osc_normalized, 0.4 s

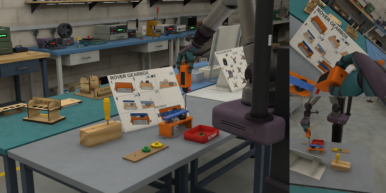R 610 -116 1178, 1 0 -100, 99 15 1, 35, tips 16 21 124, 24 71 125, 8 71 125, -10 43 56, -22 41 51. Base. Camera -861 1145 1523, 80 -55 -24, -57 -82 -2

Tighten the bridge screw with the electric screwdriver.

[0.001, 0.001, -0.004, 0.000, 0.000, 0.000, 0.57, 0.000, 0.000, 0.000, 0.000, 0.000, 0.000, 0.000, 0.000, 0.000, 0.000, 0.000, 0.000, 0.000, 0.000, 0.000, 0.000, 0.000, 0.000]
